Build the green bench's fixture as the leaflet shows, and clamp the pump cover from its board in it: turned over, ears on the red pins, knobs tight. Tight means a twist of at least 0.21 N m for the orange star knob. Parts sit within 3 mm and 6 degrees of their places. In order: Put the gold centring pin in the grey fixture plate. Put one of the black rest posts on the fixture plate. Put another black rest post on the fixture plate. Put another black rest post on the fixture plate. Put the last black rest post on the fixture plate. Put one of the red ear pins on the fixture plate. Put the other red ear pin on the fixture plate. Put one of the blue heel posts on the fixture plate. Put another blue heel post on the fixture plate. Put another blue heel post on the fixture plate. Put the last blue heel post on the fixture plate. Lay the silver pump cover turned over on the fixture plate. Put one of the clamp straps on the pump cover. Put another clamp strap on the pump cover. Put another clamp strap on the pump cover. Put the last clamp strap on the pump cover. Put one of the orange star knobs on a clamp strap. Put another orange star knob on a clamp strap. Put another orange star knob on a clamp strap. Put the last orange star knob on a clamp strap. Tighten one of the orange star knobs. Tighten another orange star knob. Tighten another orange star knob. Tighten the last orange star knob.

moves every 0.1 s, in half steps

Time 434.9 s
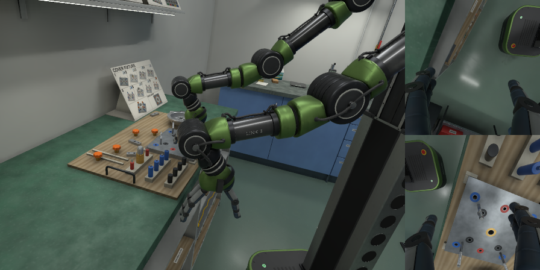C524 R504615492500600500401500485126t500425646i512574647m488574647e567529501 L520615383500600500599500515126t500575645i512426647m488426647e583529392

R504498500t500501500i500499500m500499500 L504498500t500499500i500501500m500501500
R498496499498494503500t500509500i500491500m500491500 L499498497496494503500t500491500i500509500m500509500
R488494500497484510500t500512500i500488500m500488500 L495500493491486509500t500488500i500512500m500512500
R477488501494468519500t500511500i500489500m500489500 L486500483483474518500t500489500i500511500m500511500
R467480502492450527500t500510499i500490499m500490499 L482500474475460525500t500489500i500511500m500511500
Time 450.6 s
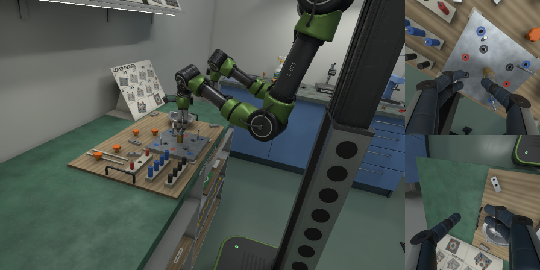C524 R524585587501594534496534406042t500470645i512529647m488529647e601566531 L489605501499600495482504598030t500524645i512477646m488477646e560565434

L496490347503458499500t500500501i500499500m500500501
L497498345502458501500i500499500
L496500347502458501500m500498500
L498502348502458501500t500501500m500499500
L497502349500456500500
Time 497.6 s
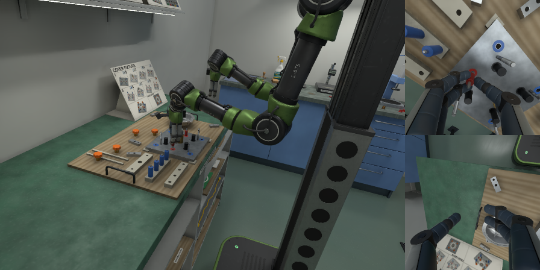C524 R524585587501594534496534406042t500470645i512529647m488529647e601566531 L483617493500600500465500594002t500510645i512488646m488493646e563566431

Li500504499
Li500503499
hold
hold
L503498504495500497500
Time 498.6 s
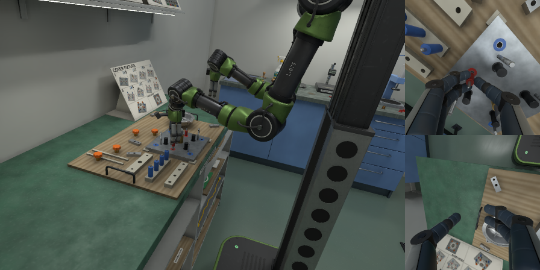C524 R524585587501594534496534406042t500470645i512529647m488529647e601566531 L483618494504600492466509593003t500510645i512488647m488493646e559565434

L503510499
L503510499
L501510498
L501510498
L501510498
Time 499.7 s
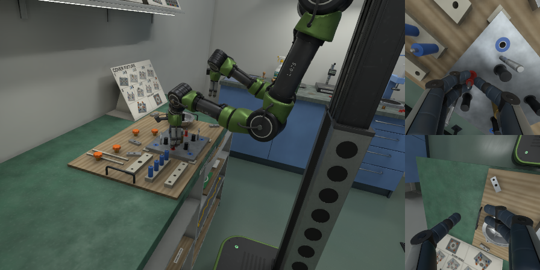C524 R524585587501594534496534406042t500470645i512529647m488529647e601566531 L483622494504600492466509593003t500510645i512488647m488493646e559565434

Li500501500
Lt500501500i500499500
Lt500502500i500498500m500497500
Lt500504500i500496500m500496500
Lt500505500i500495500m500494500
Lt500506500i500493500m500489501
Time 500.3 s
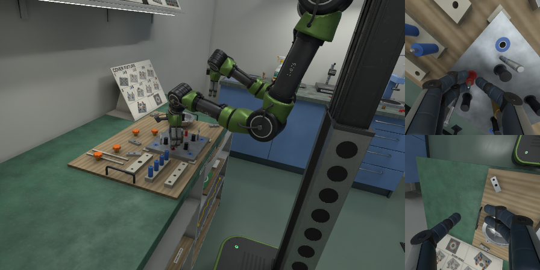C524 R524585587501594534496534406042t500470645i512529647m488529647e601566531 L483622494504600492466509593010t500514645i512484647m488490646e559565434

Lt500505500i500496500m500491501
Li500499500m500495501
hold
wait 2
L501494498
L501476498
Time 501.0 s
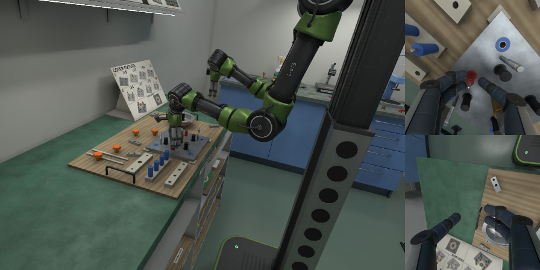C524 R524585587501594534496534406042t500470645i512529647m488529647e601566531 L483622494504600492466509593020t500519645i512482647m488482647e559565434

L499454493
L490440460502490501500
L481442419503478504500t500504500i500496500m500496500
L471458376504464505500t500505500i500495500m500495500
L466476352504458505500
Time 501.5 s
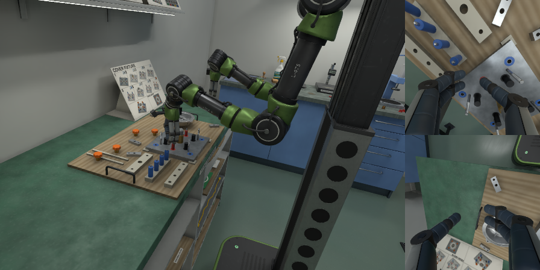C524 R524585587501594534496534406042t500470645i512529647m488529647e601566531 L479612480503600494453506588027t500522645i512478647m488479647e562566430

L461490343504454505500
L461496343504454505500
L463500349504456505500
L466500360504460505500
L470500385503466504500
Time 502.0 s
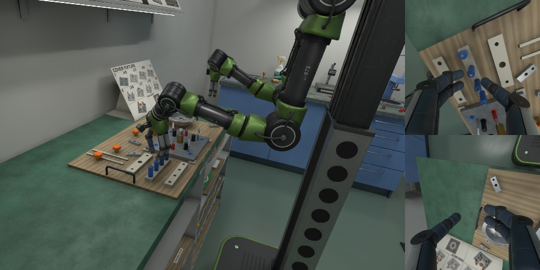C524 R524585587501594534496534406042t500470645i512529647m488529647e601566531 L472611451502600499429502570030t500524645i512477647m488477647e568566425

L479500415503474504500
L489500450
L497500477499494502500
hold
hold
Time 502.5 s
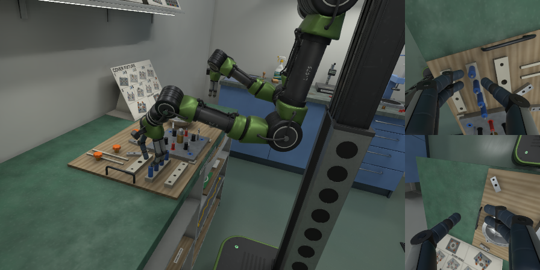C524 R524585587501594534496534406042t500470645i512529647m488529647e601566531 L469611439500600500421500562030t500524645i512477647m488477647e568566425

hold
hold
hold
L503516499
L503534499t500496500i500504500m500505500
L504548500t500489500i500511500m500506500
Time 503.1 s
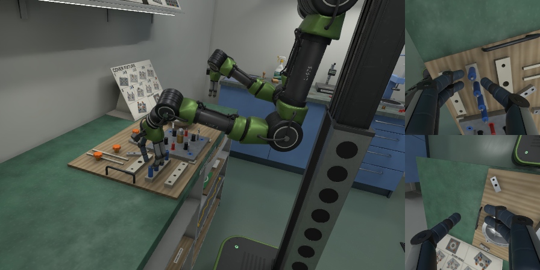C524 R524585587501594534496534406042t500470645i512529647m488529647e601566531 L469615439500600500421500562026t500522645i512478647m488479647e569566425

L503548502t500490500
L503532502t500495500i500506500m500506500
Li500504500m500506500
L503504499t500496499i500503499m500503499
Lt500492497i500505498m500504498
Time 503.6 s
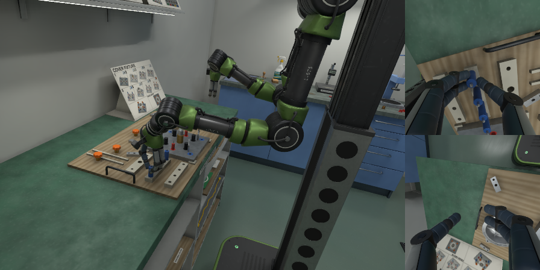C524 R524585587501594534496534406042t500470645i512529647m488529647e601566531 L469620440500600500421500562011t500514646i512487647m488486647e569566425

Lt500494497i500503498m500502498
L503496499t500494497i500505498m500504498
L503480499t500494498i500506498m500505498
L503460499t500492497i500508497m500507497
L500430500t500490497i500509497m500508497
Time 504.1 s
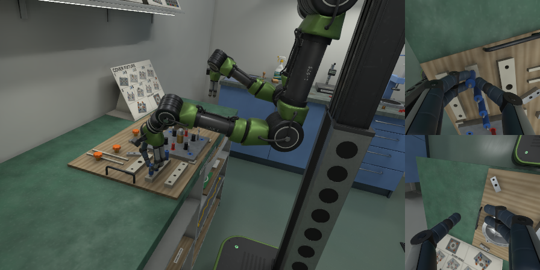C524 R524585587501594534496534406042t500470645i512529647m488529647e601566531 L469618439500600500421500562008t500512644i512487646m488486646e570566425

L504408505i500509497
L517398530500506500500t500489496i500510496m500509497
L536404563500512500500t500489495i500511496
L554430596500520500500i500510496
L566458619500526500500t500491496i500509496m500508497
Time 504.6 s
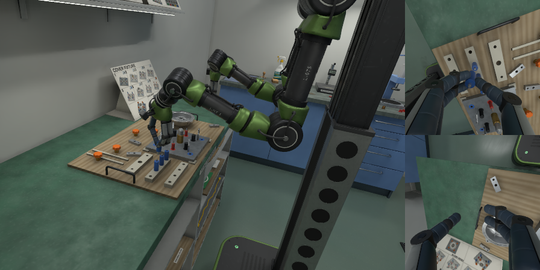C524 R524585587501594534496534406042t500470645i512529647m488529647e601566531 L475598451499600500426500568007t500511644i512488646m488487646e570566425

L572482630500528500500t500492497i500508497
L575494633500528500500m500507498
L575498633501528498500t500493497
L575500633501528498500i500507497
L572500634503530499500
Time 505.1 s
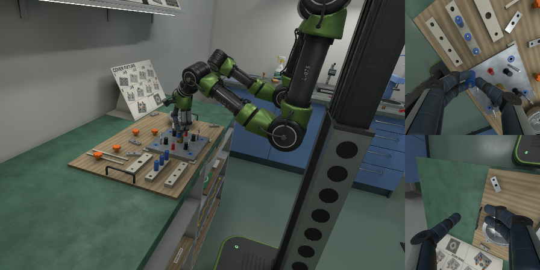C524 R524585587501594534496534406042t500470645i512529647m488529647e601566531 L491597479499600499442501582007t500512645i512488646m488487646e573566425

L572500634503530499500i500507498m500506498
L572500634503530499500t500493498i500506498
L575500633501528498500
L573500632501528498500
L571504631503528499500t500494497m500505498
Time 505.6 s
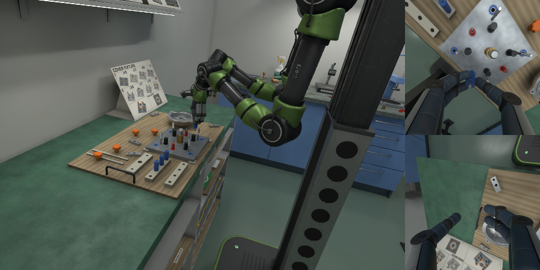C524 R524585587501594534496534406042t500470645i512529647m488529647e601566531 L504597505500600499459501591008t500512645i512488646m488487646e569566430

L563522617503524499500t500495498i500505498m500503499
L553544598503520499500i500504498
L536566563501514498500i500505498
L520576534m500504498
L508574511m500505498
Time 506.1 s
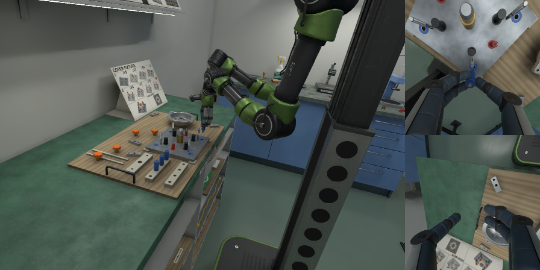C524 R524585587501594534496534406042t500470645i512529647m488529647e601566531 L515608525500600499472501596008t500512645i512488646m488486646e566565436

L503562502
L501540498t500494498i500506498
L501518498502500501500
hold
hold
hold
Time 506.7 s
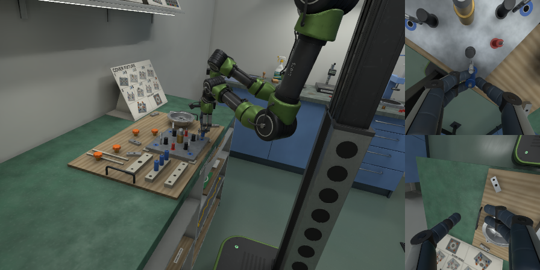C524 R524585587501594534496534406042t500470645i512529647m488529647e601566531 L515615525500600500472500596008t500512645i512488646m488486646e566566435

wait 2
L500500500498500499500
L498500503495500497500
L497502505494500494500m500504499
L498506503
L500510500
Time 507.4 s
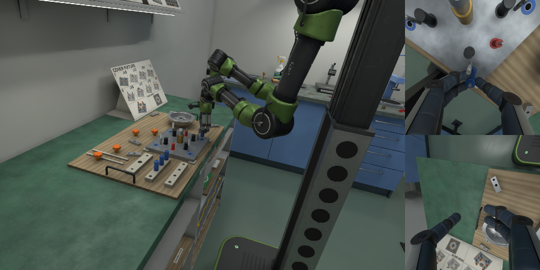C524 R524585587501594534496534406042t500470645i512529647m488529647e601566531 L514616526503600497472504596008t500512645i512488646m488486646e565565438

L501512498t500495498
L501512498
L501512498
L501512498i500505498
L501512498
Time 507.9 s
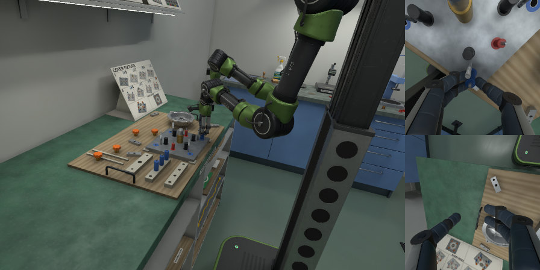C524 R524585587501594534496534406042t500470645i512529647m488529647e601566531 L514619526503600497472504596008t500512645i512488646m488486646e565565438

L501510498
Lt500496498
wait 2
Lt500497499i500503499m500502499
Lt500499500i500500501m500499500
Lt500501500i500498500m500498500
Lt500503500i500497500m500497500
Lt500504500i500496500m500496500
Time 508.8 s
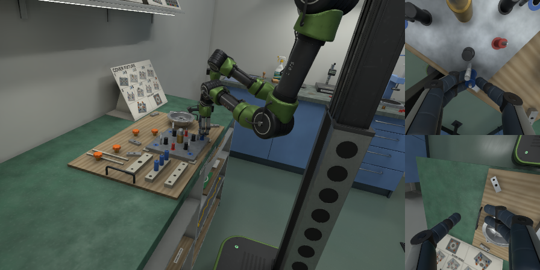C524 R524585587501594534496534406042t500470645i512529647m488529647e601566531 L514620526503600497472504596011t500514645i512486646m488485646e565565438

Lt500507500i500494500m500494500
Li500494500
Li500496500m500498500
hold
hold
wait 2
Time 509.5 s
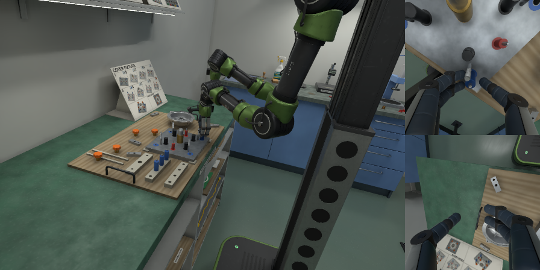C524 R524585587501594534496534406042t500470645i512529647m488529647e601566531 L514620526503600497472504596024t500521645i512480647m488480646e565565438

L501488498
L501468498
L496444486500498500500
L485424466502492501500
L466428433501482503500t500503500i500497500m500497500
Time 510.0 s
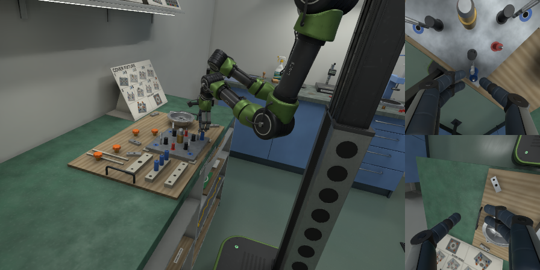C524 R524585587501594534496534406042t500470645i512529647m488529647e601566531 L513610523502600498470503595024t500521645i512480647m488480646e565565437

L446448399501474503500
L434472376499468502500
L428488366500466500500
L427496363499464502500
L426500362501464503500
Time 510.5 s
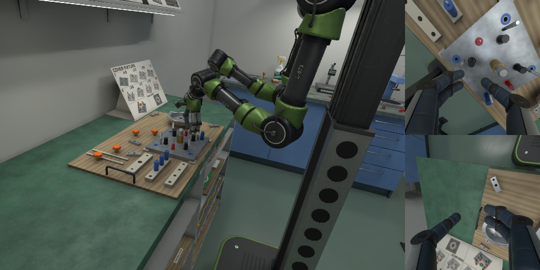C524 R524585587501594534496534406042t500470645i512529647m488529647e601566531 L498605496502600499448502585030t500524645i512477647m488477646e570566428

L426500362501464503500
L426500362501464503500
L426500365499464502500
L428502366498464503500
L430508371498466503500
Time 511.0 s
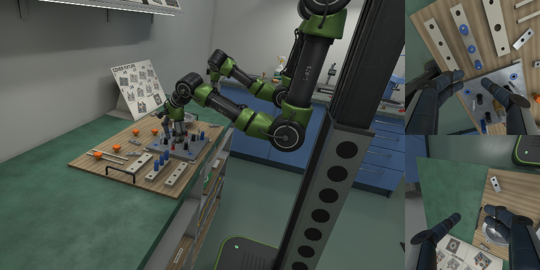C524 R524585587501594534496534406042t500470645i512529647m488529647e601566531 L482605468501600500427500569030t500524645i512477647m488477646e573566424

L433514378498468503500
L445524398499474502500
L460532427499482502500
L478530458499488502500
L490520481
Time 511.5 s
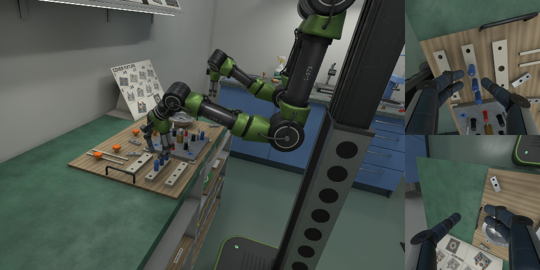C524 R524585587501594534496534406042t500470645i512529647m488529647e601566531 L472611450500600501417500556030t500524645i512477647m488477646e571566425

hold
hold
hold
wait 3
L504516500
L504532500t500497500i500504500m500504500
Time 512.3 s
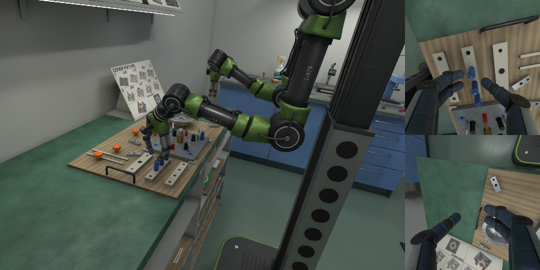C524 R524585587501594534496534406042t500470645i512529647m488529647e601566531 L472612450500600500417500556030t500524645i512477647m488477646e571566425

L506546501t500489500i500511500m500511500
L506544501t500496499i500503499m500503499
L504532500500502500500t500499500i500502500m500502500
Lt500498500i500502500m500502500
L503504499t500493498i500506499m500506499
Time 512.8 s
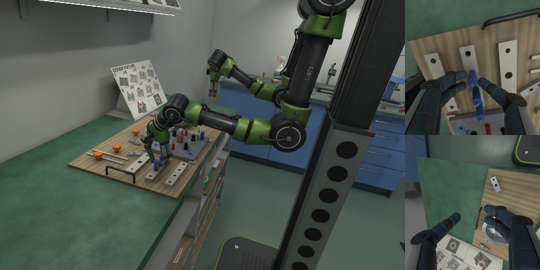C524 R524585587501594534496534406042t500470645i512529647m488529647e601566531 L473620450500600500417500556019t500519645i512482646m488482646e572566425

Lt500498500i500503500m500502500
Lt500499500m500501500
L503494499t500497499i500504499m500503499
L503480499t500492497i500507497m500505498
L502458501t500494498i500505498m500504499
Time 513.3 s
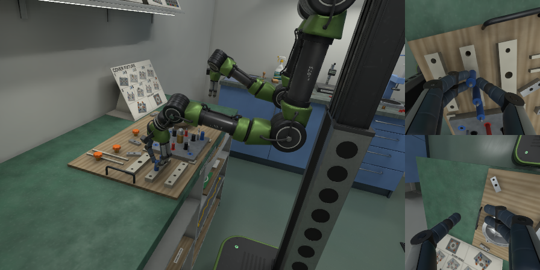C524 R524585587501594534496534406042t500470645i512529647m488529647e601566531 L473619450500600500418500557010t500514644i512487646m488487645e573566425

L501430507t500494498i500505498m500504499
L497410521500504500500t500493498i500506498m500506498
L490418563500512500500t500492497i500508498m500507498
L483440605500522500500t500491496i500509497m500508497
L478468639500528500500t500489495i500510496m500509496
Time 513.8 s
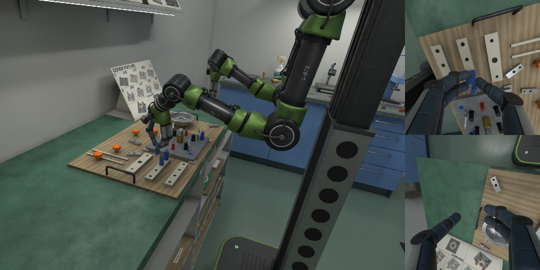C524 R524585587501594534496534406042t500470645i512529647m488529647e601566531 L471604459499600500421500561008t500513644i512488646m488488646e567566426

L476486649501532498500t500488494i500511495m500510496
L477500648501530498500
L478510639501530498500t500488495i500512495m500510496
L480528622502526501500
L485544601502522501500
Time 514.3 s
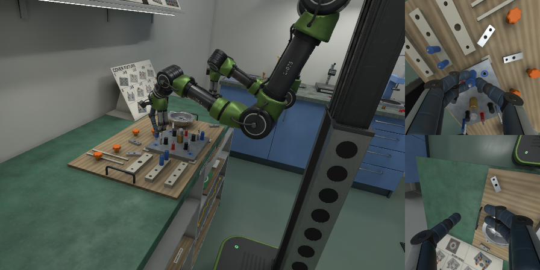C524 R524585587501594534496534406042t500470645i512529647m488529647e601566531 L466605489500600499436501577007t500512643i512488646m488488645e552563436

L492556569502514501500
L496554537
L499538513
hold
L501504498
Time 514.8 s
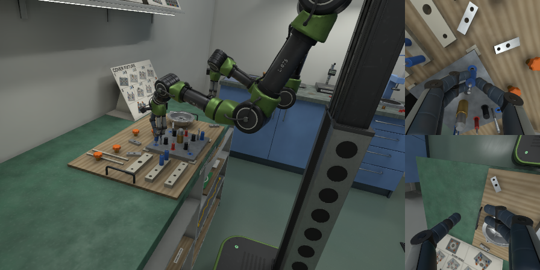C524 R524585587501594534496534406042t500470645i512529647m488529647e602566531 L464614499500600500441501581007t500512643i512488646m488488645e548562440

L502500497502500501500
hold
hold
hold
L500498500497500496500
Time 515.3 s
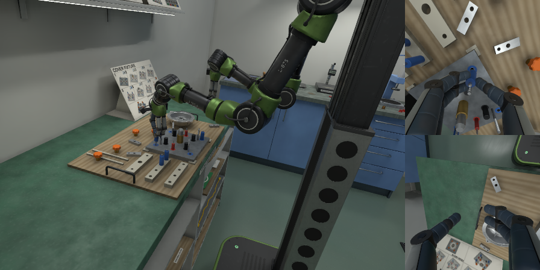C524 R524585587501594534496534406042t500470645i512529647m488529647e602566531 L464614499500600500441500581007t500512643i512488646m488488645e549562439

L496500503491500488500
L496502503487500486500
L497506501490500490500
L500508500
L503508499
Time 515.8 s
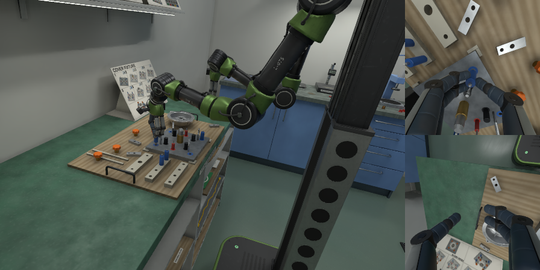C524 R523585587501594534496534406042t500470645i512529647m488529647e601566531 L463616499507600494442509581007t500512643i512488646m488488645e544560443

L503508499
L503510499
L501510498
L501510498
L501510498
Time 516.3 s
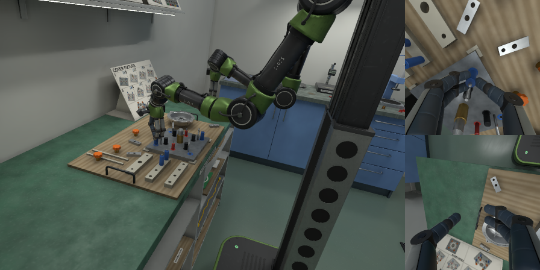C524 R524585587501594534496534406042t500470645i512529647m488529647e602566531 L464618499507600494442509581007t500512643i512488646m488488645e544560443

L503510499
L503508499
hold
hold
Lt500491497i500509497m500508497
Lt500497499i500503499m500503499
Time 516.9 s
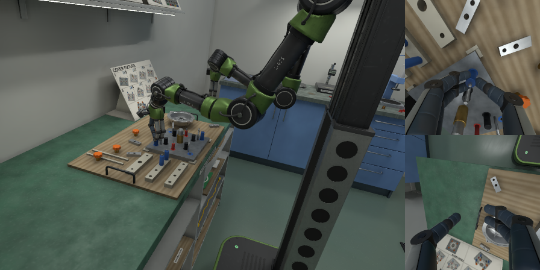C524 R524585587501594534496534406042t500470645i512529647m488529647e602566531 L464619499507600494442509581007t500512643i512488646m488488645e544560443

Lt500501500i500499500m500499500
Lt500502500i500498500m500498500
Lt500503500i500497500m500497500
Lt500503500i500497500m500496500
Li500497500
Li500497500
Lt500502501i500497501m500498501
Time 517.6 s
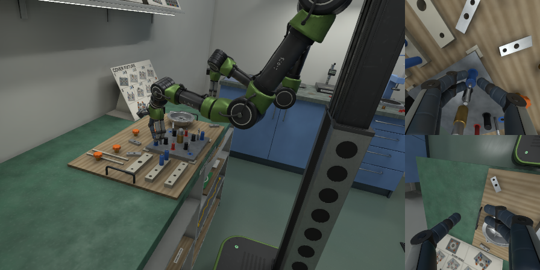C524 R524585587501594534496534406042t500470645i512529647m488529647e602566531 L464620499507600494442509581017t500517644i512483646m488483646e544560443

Lt500503501i500497500m500497501
L501496498t500504501
L501476498t500503501
L502454492i500499500
L513440461502492501500
L525442422503484504500t500503500i500497500m500496500
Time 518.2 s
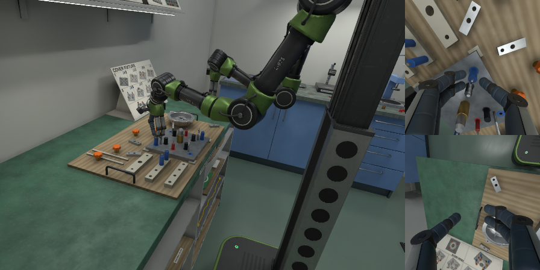C524 R524585587501594534496534406042t500470645i512529647m488529647e602566531 L464615498507600494442509581023t500521645i512480646m488481646e545560442

L539458382504476505500t500503500
L546476361505472507500
L548494353505470507500
L546504361505472507500
L536514390502478505500
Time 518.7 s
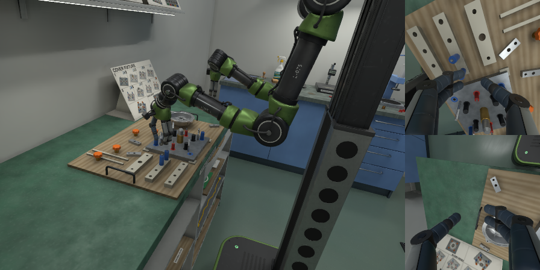C524 R524585587501594534496534406042t500470645i512529647m488529647e602566531 L472609470502600500426502567029t500524645i512478646m488477646e564566428

L525520422501484503500
L514516458
hold
hold
L501498498499500502500
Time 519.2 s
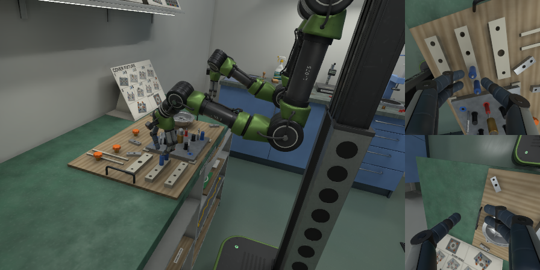C524 R524585587501594534496534406042t500470645i512529647m488529647e601566531 L476611460501600500422500562029t500524645i512478646m488477646e571566425

L503498499
hold
hold
hold
L502518501
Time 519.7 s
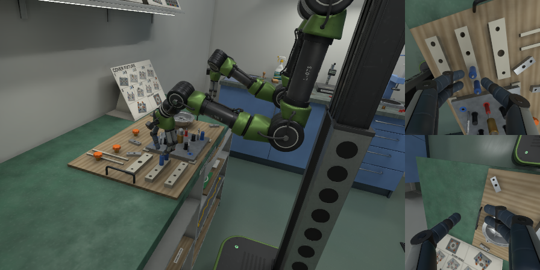C524 R524585587501594534496534406042t500470645i512529647m488529647e601566531 L476611460500600500422500562029t500524645i512478646m488477646e572566425

L502534501t500496500i500503500m500504500
L503548502500498500500t500489500i500510500m500511500
L503546502t500496499i500502500m500503500
L503532502t500498500i500501500m500502500
Lt500499500i500504500m500505500
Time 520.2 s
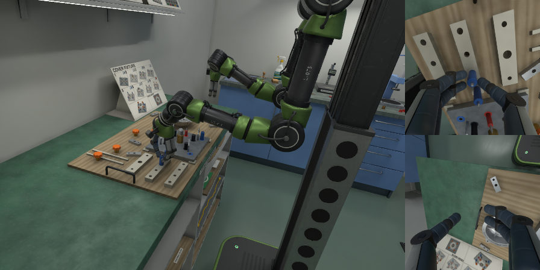C524 R524585587501594534496534406042t500470645i512529647m488529647e601566531 L476620460500600500421500561019t500518645i512482646m488482647e572566425

Lt500501500i500504500m500505500
Lt500501500m500505500
Lt500497499m500502499
L503496499t500490497i500505498m500505498
L503478499t500496500i500502500m500501500
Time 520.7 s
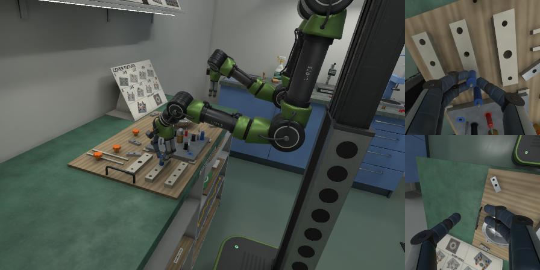C524 R524585587501594534496534406042t500470645i512529647m488529647e601566531 L476620460500600500421500561010t500514644i512486646m488488646e572566425

L503456499500502500500t500499500m500501500
L506428506500508500500t500495498i500507498m500506498
L514412512500520500500t500488494i500512495m500511495
L530422528500544500500t500487494i500512495m500511495
L546444541500566500500i500512495m500510496
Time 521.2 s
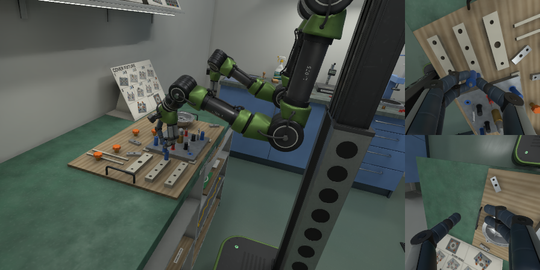C524 R524585587501594534496534406042t500470645i512529647m488529647e601566531 L479605463500600500432500573007t500513644i512487646m488490645e572566425

L556470552500582500500t500487495
L559484554501586498500i500513495
L561494555501588498500
L560498556501588498500
L560506556501590498500
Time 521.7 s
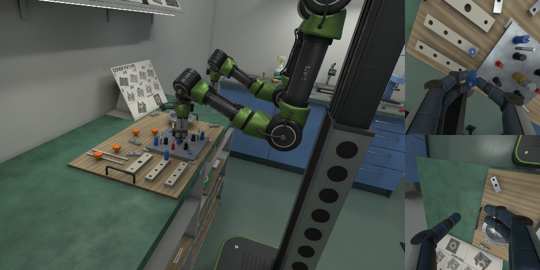C524 R524585587501594534496534406042t500470645i512529647m488529647e601566531 L490603474500600499482501598007t500513644i512488646m488491645e571566425

L558512555501588498500
L558528553501584498500t500489495i500512495m500509497
L553544548501576498500
L540556536501556498500m500508497
L525556521503536499500t500490496i500511496
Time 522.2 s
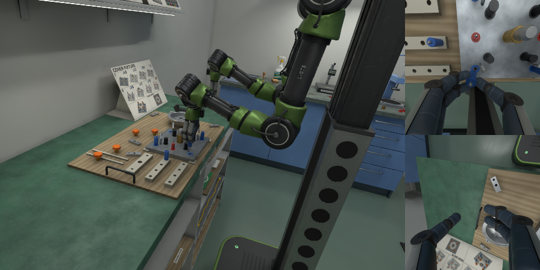C524 R524585587501594534496534406042t500470645i512529647m488529647e601566531 L502611485500600499543501590007t500513644i512488646m488491646e569566427

L511538509
hold
hold
L501500498500500500500t500491496m500507497
hold
Li500510496
hold
L503498499
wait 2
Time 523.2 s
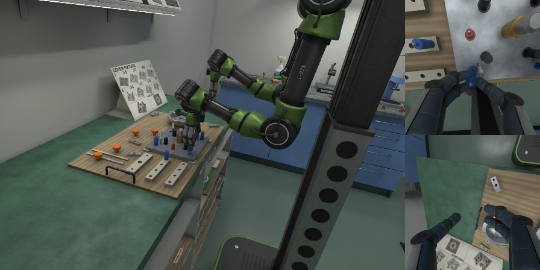C524 R524585587501594534496534406042t500470645i512529647m488529647e601566531 L503615486500600500547500588007t500513644i512488646m488491646e569566427

L503498502495500502500
L504500505487500507500
L506502506484500507500
L504506505
L503510502
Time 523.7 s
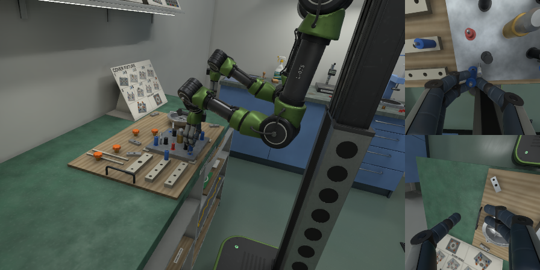C524 R524585587501594534496534406042t500470645i512529647m488529647e601566531 L503615487497600493547508588007t500513644i512488646m488491646e568566428

L503512499
L502512497
L502512497
L501512498
L502512501i500511495
